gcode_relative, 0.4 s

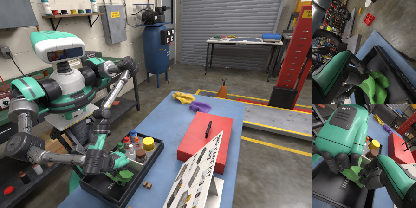R 566 -170 90, -14 -1 -99, -12 99 0, 0, tips 14 36 125, 24 48 125, 8 50 125, -10 43 56, -22 42 51. L 491 -178 93, 32 4 -95, -11 99 1, 0, tips 12 -37 125, 22 -47 125, 6 -48 126, -10 -43 56, -22 -42 51. Base. Camera 986 -435 663, -51 70 -49, 82 56 -5

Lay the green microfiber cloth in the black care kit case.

T1 G91 G1 X1.8 Y-19.0 Z-33.5
T2 G91 G1 X3.1 Y-19.0 Z-33.1
